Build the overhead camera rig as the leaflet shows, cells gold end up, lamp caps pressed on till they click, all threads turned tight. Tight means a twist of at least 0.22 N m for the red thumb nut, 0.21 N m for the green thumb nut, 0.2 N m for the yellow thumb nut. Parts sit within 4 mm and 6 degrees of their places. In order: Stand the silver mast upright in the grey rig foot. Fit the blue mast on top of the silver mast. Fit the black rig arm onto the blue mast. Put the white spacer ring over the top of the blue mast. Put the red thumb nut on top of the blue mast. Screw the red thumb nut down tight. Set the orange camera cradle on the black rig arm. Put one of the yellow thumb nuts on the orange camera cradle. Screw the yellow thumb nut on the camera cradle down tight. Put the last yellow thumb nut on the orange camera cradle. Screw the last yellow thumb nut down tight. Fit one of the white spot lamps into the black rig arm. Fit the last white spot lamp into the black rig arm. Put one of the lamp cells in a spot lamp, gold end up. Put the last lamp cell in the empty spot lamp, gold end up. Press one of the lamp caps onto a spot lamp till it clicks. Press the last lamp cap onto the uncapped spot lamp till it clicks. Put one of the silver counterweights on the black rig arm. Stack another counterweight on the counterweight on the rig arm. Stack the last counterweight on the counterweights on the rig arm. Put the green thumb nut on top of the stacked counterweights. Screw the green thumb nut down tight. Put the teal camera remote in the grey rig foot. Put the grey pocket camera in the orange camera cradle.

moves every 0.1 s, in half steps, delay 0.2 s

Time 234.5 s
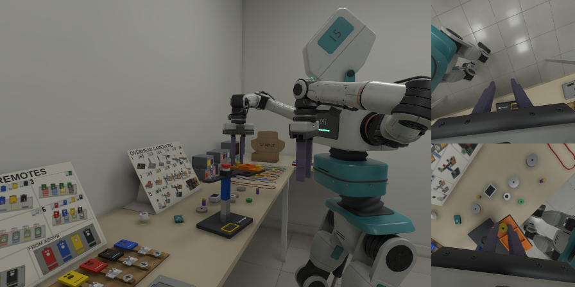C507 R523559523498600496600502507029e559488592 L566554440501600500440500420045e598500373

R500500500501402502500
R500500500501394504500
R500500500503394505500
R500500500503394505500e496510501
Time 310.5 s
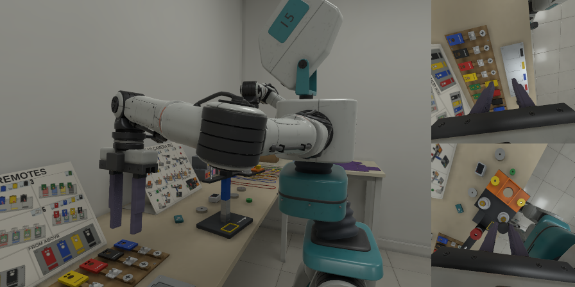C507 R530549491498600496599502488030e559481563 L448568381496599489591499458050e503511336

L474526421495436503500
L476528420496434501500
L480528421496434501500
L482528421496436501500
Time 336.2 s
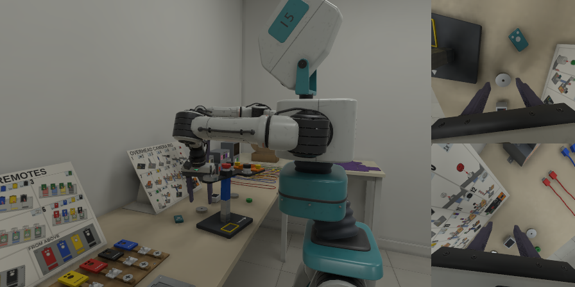C507 R480570577500600499599500514060e555505570 L483599514505598519404500527072e480514429

hold
hold
L503520505501500498500
L503538509
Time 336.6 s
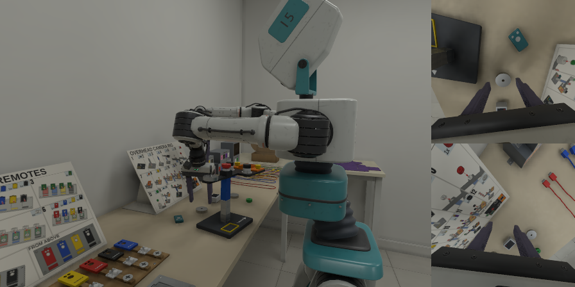C507 R480570578500600499599501515060e555505570 L483599514505598520404500527072e480514429

L503546509
L503540509502500501460
L502526507502500501460
L499512504500500500460
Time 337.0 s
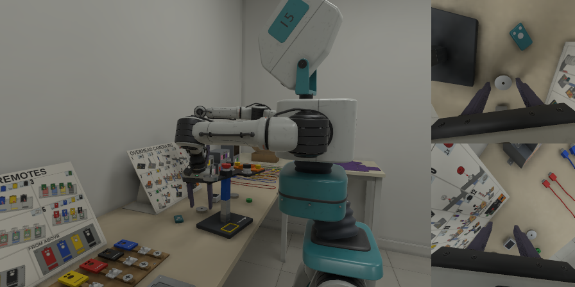C507 R480570578500600499599501514060e555505570 L484607516506598520404501527072e481518431

L499504502500500500460
L500504500500500500490
L500504500500500500490
L500504500500500500490
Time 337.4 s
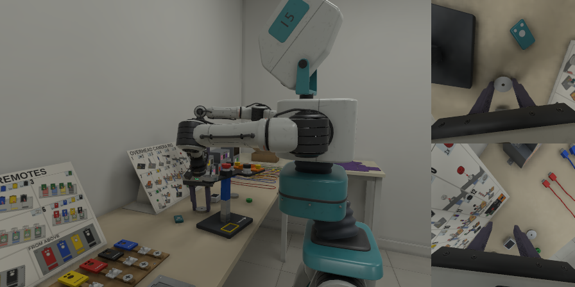C507 R480570578499600499599501514060e555505570 L484609517506598520404500527051e482520432

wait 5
R516508495500504500511 L499482496
R536516490500508500500 L497460491
R553522485500518500500 L496428486
R563528479500528500500e561498533 L496410480
R567532479501532498500e562498529 L497402476500502500500
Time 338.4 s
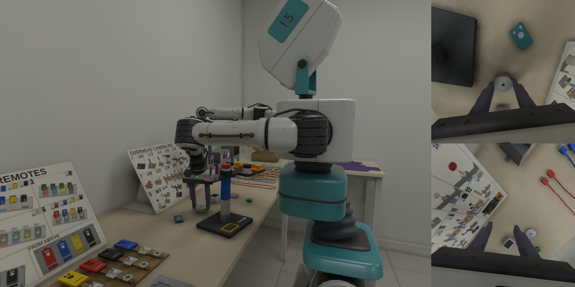C507 R484572577500600500599500512060e559506573 L484605516506598520404500527051e481518430

R569532479499532498500e559508526 L498404472
R568532477498532499500 L502406467498504499500
R567534479500532500500 L505410457
R567536479501532498500 L509414450498504501500
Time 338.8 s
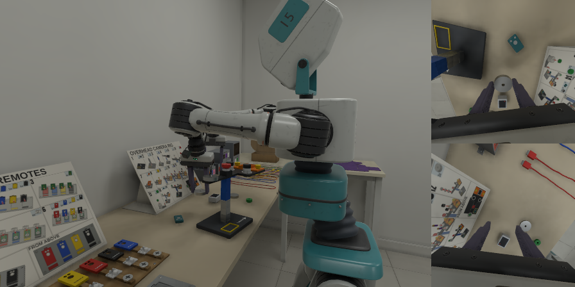C507 R498578572500600500599500489071e573506579 L483585511506598521404500528051e478506423

R565538478499534498500 L511418445498506501500
R563542479498534499500 L515424438
R558544482498530499500 L518430432498504499500
R542546486501520498500 L520436429498504499500
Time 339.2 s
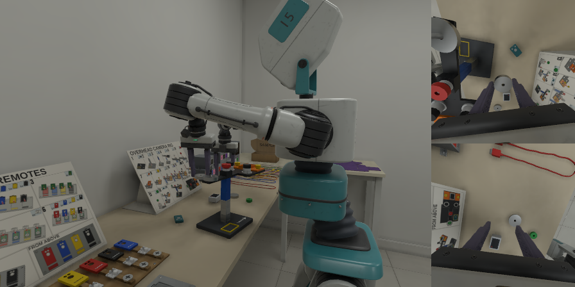C507 R513586567500600501593500464071e586510583 L484566500506598519405499531051e478495412

R526546491501510498500 L521440425498504499500
R511534497 L524444422498504499500
R504520501 L524448420498504499500
L523456423498504499500
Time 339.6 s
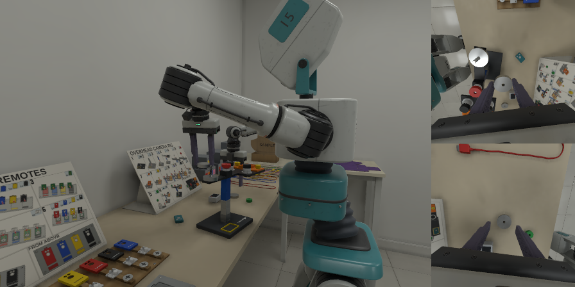C507 R522596564500600500586500449071e593513584 L489551484506598518406499534051e478488397

R500502500500500500500 L522468429496504499500
L515492450
L508514473
L503520490
